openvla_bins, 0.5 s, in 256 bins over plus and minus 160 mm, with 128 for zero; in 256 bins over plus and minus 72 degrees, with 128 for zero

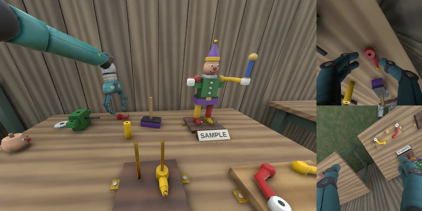R 480 -201 64, 0 93 38, -91 -16 39, 126, tips 0 -75 146, 12 74 147, -12 74 147. L -207 20 546, 13 95 28, 61 -30 73, 46, tips 0 32 146, 12 -31 147, -12 -31 147. Base. Head 25 22. Camera 1060, 0 -93 -38

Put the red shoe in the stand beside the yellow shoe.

128 128 128 128 128 128 255 128 128 128 128 128 128 128 128 128 128 148 138 128 128 128 94 128 128 128 128 128 128 128 128 128 128 128 128 128 128
